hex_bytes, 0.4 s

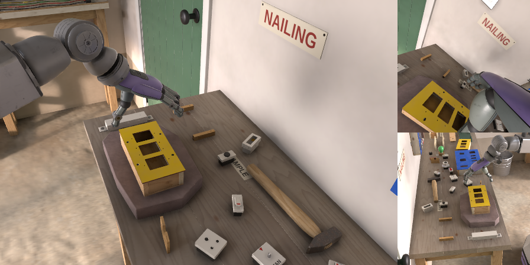R -103 420 590, 0 100 0, 90 0 43, 93, tips 15 -22 116, 21 116 111, 4 117 116, -13 117 112, -28 112 90. Base. Camera 601, 2 62 79, 100 -3 0

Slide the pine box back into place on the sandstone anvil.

80280676E800800800000800800800800800800800800800800800800800800800800800800
